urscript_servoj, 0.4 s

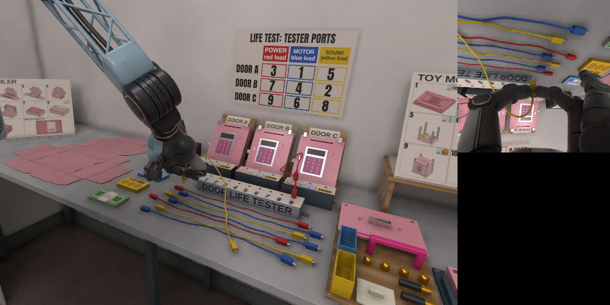R joints -92 65 -51 131 -43 -56 -26, 443 468 99, 26 50 -83, -85 53 5, 4, tips 0 -16 158, 30 95 177, 0 12 160, -30 95 176. Torso joints 589. Base. Camera 375 -188 402, 27 90 -34, 96 -27 5
servoj([-1.6126, 1.1310, -0.8941, 2.2927, -0.7589, -0.9819, -0.4608])
rq_move(248)
set_thumb([0.000, -0.016, 0.158])
set_index([0.030, 0.095, 0.177])
set_middle([0.000, 0.012, 0.160])
set_ring([-0.030, 0.095, 0.176])
set_torso([0.589])
set_base([0.000, 0.000, 0.0000])

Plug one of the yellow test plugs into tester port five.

servoj([-1.3909, 1.2514, -0.9286, 2.1402, -0.7526, -1.2647, -0.6509])
rq_move(255)
set_thumb([0.000, 0.000, 0.148])
set_index([0.030, 0.094, 0.177])
set_middle([0.000, -0.014, 0.143])
set_torso([0.590])
set_base([0.000, 0.000, 0.0001])
